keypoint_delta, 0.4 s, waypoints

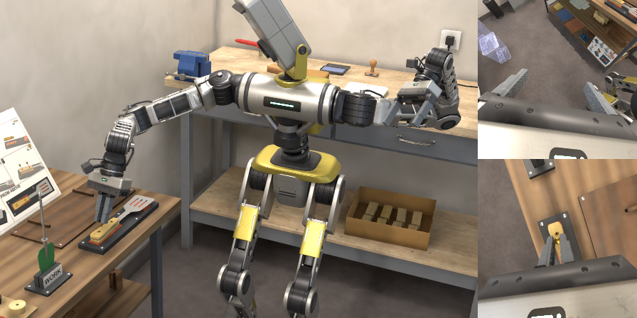R -342 887 1544, -20 91 -35, -87 1 49, 12. L 458 621 1646, -52 68 -52, -42 32 85, 110. Base. Camera 960, 1 41 91, 100 -3 0

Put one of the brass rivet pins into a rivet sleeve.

R496504490490499506510499494 B500500500
